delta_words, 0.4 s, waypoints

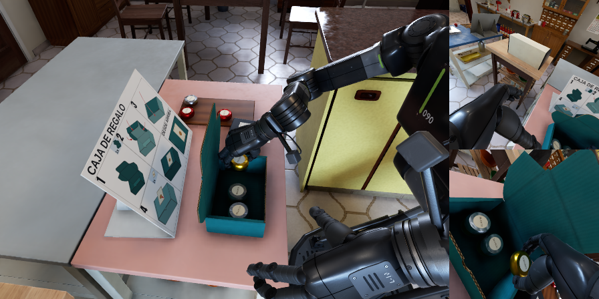R 31 582 530, -7 95 32, -97 0 -23, 49, tips 15 15 124, 23 79 125, 7 78 125, -10 42 56, -22 42 51. L 78 351 169, -35 68 64, 75 -21 63, 96, tips 15 12 123, 21 -106 124, 4 -106 125, -13 -107 122, -28 -104 102. Base. Camera 687, -1 71 70, 100 2 0

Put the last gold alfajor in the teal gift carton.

R left 2 down 23 tipaway 0 close 15t501514498i499494499m500492498r500500500l501499501 B500500500
